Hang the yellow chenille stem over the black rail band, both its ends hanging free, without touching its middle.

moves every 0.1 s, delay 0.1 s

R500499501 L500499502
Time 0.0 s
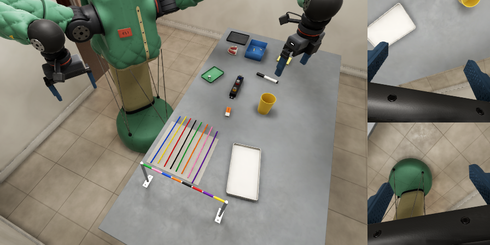C554 R406642387500600500414500450110e288564430 L591627400500600500586500550110e595590526

R500500502 L500500502
R500503502e507503495 L500503502e499507492
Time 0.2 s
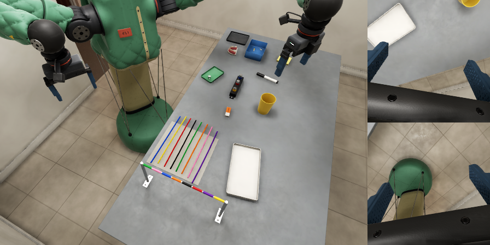C554 R406642387500600500414500450110e288564430 L591627400500600500587500550110e595590526

R499508501e506508495 L500508501e498512492
R499513501e506513495 L500514501e498518492
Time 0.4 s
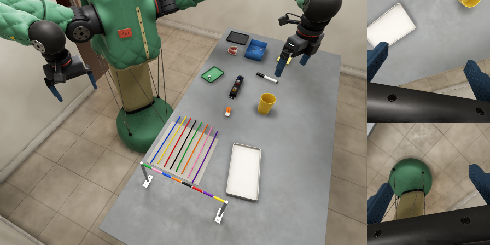C554 R406644387500600500414500450110e288564430 L591628400500600500587500550110e595591526

R500517501e507516495 L500517501e499521493
R500522502e507519494 L500522502e499525493
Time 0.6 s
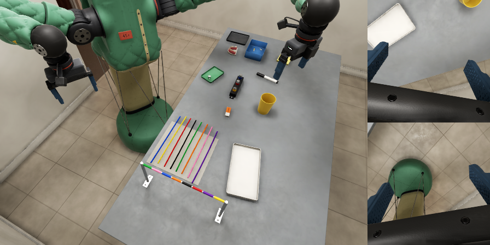C554 R406646387500600500414500450110e288567430 L591630400500600500586500550110e595594526

R500525502e507520493 L500525502e500526493
R500522501e507519494 L500522502e500524493
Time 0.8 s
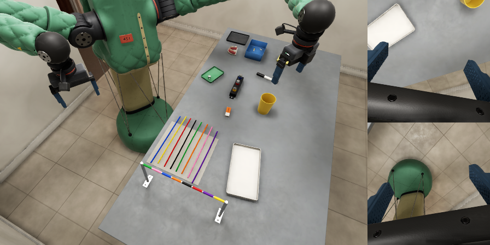C554 R406653387500600500414500450110e288572430 L591637400500600500586500550110e595599526

R500520501e507519495 L500520502e499523493
R500519502e506520496 L500519501e498523493
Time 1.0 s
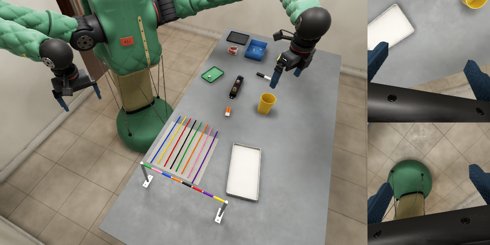C554 R406658387500600500414500450110e288576429 L591642400500600500587500550110e596603526

R500520502e506520495 L499521501e499524492
R500520501e506520495 L499521501e499525493
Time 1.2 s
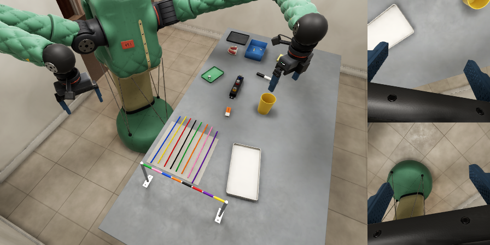C554 R406662387500600500414500450110e288581429 L591646400500600500586500550110e595608526

R500519501e506519495 L500520501e499524493
R500519501e506519495 L500519502e499523493
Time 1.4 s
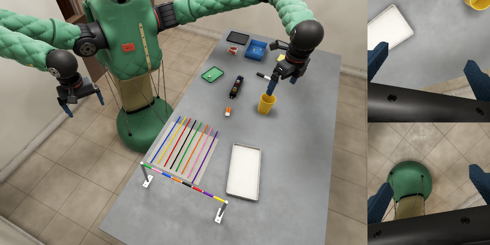C554 R406666387500600500414500450110e288585429 L591650400500600500586500550110e596613526

R500520501e506519495 L500520502e499523493
R500519501e506519496 L500519502e499523493
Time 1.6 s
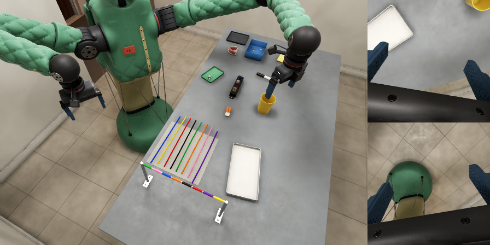C554 R406671387500600500414500450110e288590429 L591655400500600500586500550110e596617526

R499520502e506520496 L500520501e499524493
R499519502e506519496 L500519501e499523493
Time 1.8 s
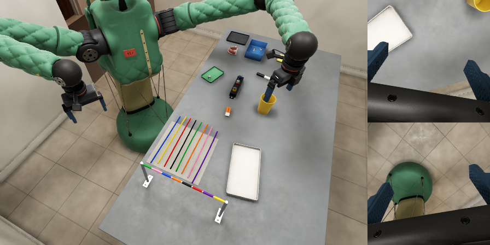C554 R406676387500600500414500450110e289594429 L591660400500600500586500550110e596622526

R500520501e506519495 L500520501e499524493
R500520501e506519495 L500520501e499524493
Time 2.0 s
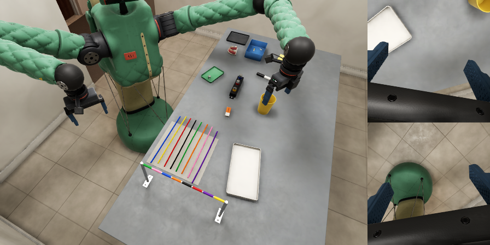C554 R406680387500600500414500450110e288599429 L591664400500600500586500550110e596626526

R500519501e506520495 L500520501e499523493
R500518501e506519496 L500518502e499522494
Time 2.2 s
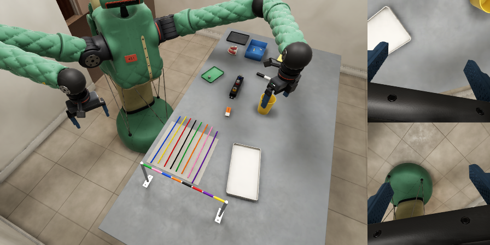C554 R406685387500600500414500450110e289603429 L591669400500600500586500550110e596631526

R500520501e506519495 L500520502e499524494
R500519502e506519496 L500519502e499523494
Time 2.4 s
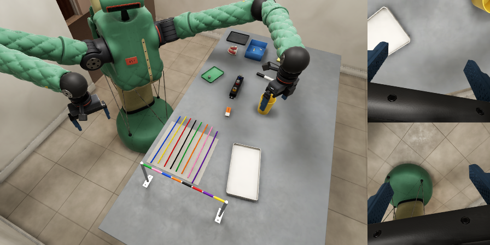C554 R406688387500600500414500450110e289608429 L591672400500600500586500550110e595635526

R500521502e506520495 L500521501e499524493
R500520501e506519495 L500520501e499523493
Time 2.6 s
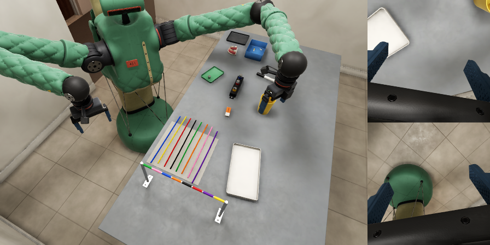C554 R406693387500600500414500450110e289612429 L591677401500600500586500550110e595639526

R500518501e505519496 L500519501e499523493
R500518501e505520496 L500518501e499523494
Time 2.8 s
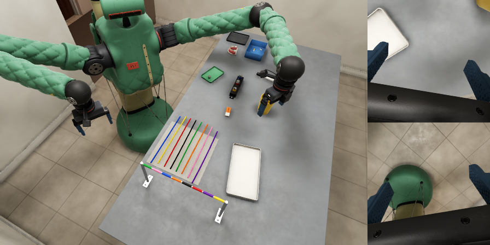C554 R406698387500600500414500450110e289617429 L591682400500600500586500550110e595644526

R500515501e505519497 L500515501e498521493
R499511501e505515497 L500511502e498518494
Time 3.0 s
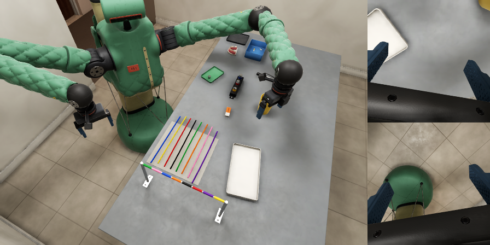C554 R406701387500600500414500450110e289621429 L591686400500600500586500550110e595648526

R499507501e505509497 L499507502e498513494
hold
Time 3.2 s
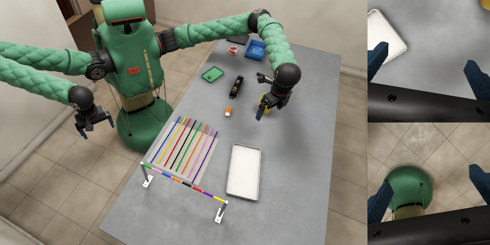C554 R406704387500600500414500450110e288625430 L591689400500600500586500550110e595652526

hold
R501499501 L499499501500499500500
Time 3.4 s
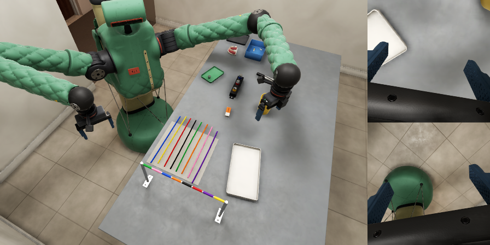C554 R406705387500600500414500450110e288626430 L591689401500600500586500550110e595653526

R507499499499503500500 L491501503500494500500
R514498497498506499494 L482502506500488500494
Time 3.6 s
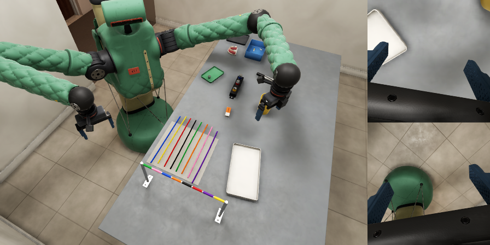C554 R406705387500600500413500450110e289626430 L590689401500600500586500551110e595653526

R522498495498508499500 L472503510500482501500
R528497493497510499479 L464504512501476501485
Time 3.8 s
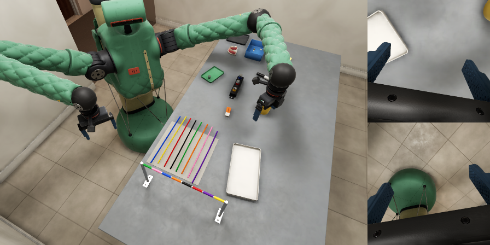C554 R410705386501600499411500455105e292623429 L586690402500600500580500560104e595652527

R532498492497512499500 L459505513501473501500e497493501
R533498491496513498484e537486483 L455506513501472502485e496491501
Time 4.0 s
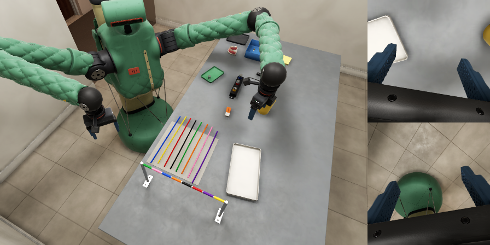C554 R416704384501600497408500462089e298618428 L577691404500600501567500574089e595651528

R533499490496513498500e531501474 L454506513500471502500e496491501
R533499490496513498485e528509468 L453507513501470502484e496492500
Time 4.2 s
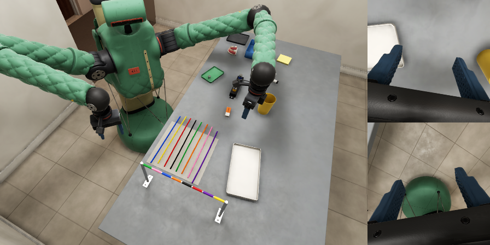C554 R423704382501600494404500471073e305615426 L568693407498600501551500586074e594649530

R533501490497513499500e529512466 L454507513501470502500e496492499
R533500490496513499485e530512467 L454507513500471502485e495491498
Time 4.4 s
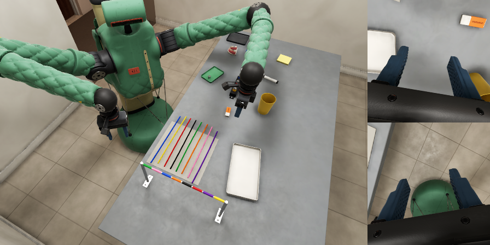C554 R430704380501600491402500481058e310616420 L558694409497600501530500595058e593646531

R533502491496513499500e531513468 L455509513500471502500e494491498
R533502491496514499484e533515468 L454509514500470502484e493490497
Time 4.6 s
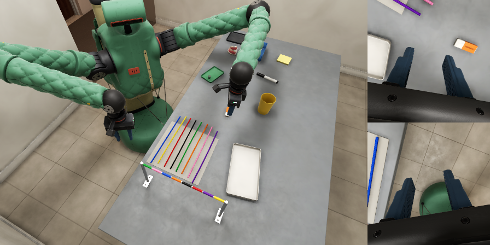C554 R437705377501599489400499490043e316618414 L549697412496600500509500600043e592644531

R532503491496513499500e533516469 L456510513500471502500e493490495
R532504490496513500500e535517469 L457511512499471502500e492489494
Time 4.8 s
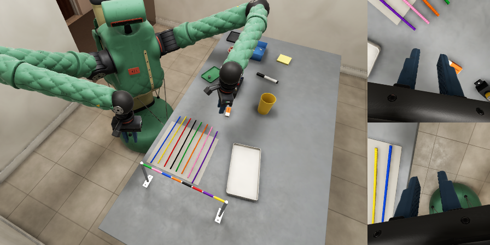C554 R444706375500599486400500500027e322621408 L539699415495600499488500599027e591641532

R533506490496513500500e537519469 L456513512499470502500e491487493
R532508491496513500500e539515474 L456514512499470502500e489486492
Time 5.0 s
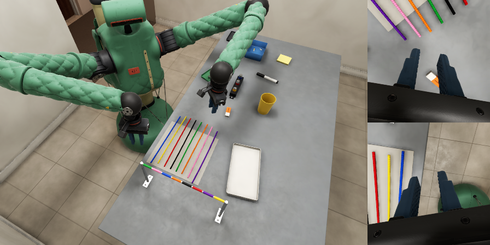C554 R451707373498599483401499510027e328624402 L530702417494600497467500594027e589638532

R530510492496513500500e538515476 L458516512499471502500e488486490
R529513492496513500500e540513479 L459517512499471502500
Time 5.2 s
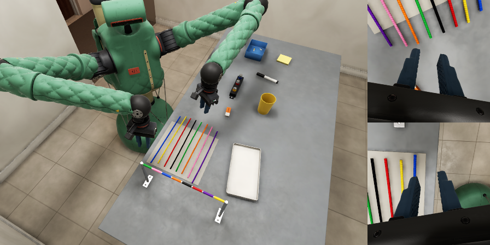C554 R458709371496598481402500519027e336627397 L521705419494600496447500585027e587635531

R527517492496513501500e542507485 L460521511499470501500
R524520493496513501500e539511485 L463524510499471501500
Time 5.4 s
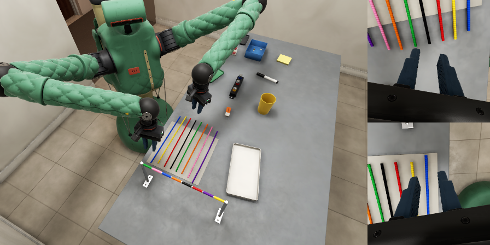C554 R464712369493598479404500529027e343629393 L513709421494600494430500572027e584631530

R518522495497511501500e530519482 L470527509499475501500
R512523497498508500500e523519484 L477528507499480501500
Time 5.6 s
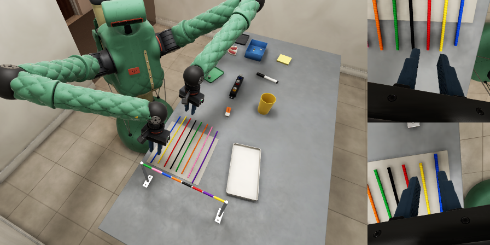C554 R469717368490597477407499538027e351630391 L505715423495600492417501556027e580627527

R507521499498505500500e517513489 L485526505499488501500
R503516500 L492520503
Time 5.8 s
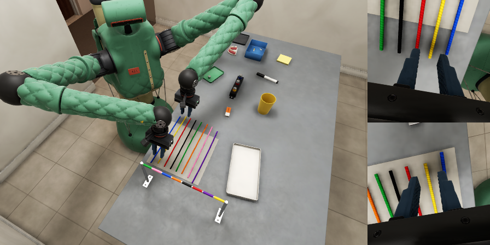C554 R471721367489597477409500542027e355634388 L502720424496599491412500547027e577624524

R501508501 L498511502
hold
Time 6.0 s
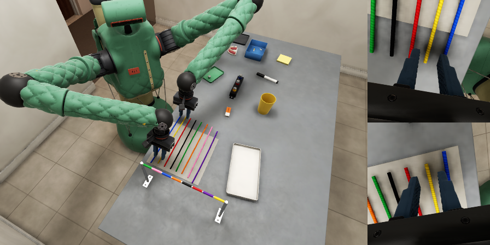C554 R472725366488596476410500544027e357635387 L500725425495599490410500543027e576624522

hold
hold
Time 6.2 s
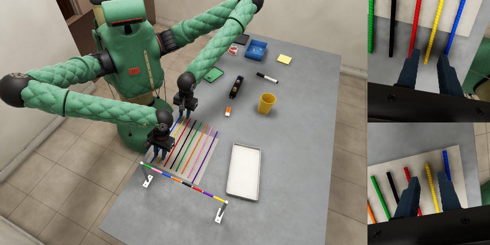C554 R472725367489596476410500543027e357635387 L500726425495599490410500543027e577625522

hold
hold
R499498501
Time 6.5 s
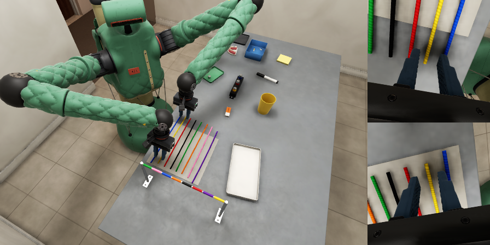C554 R472725367489596476410500543027e357635387 L500726425495599490410500544027e577625522

L499498501
R499497501
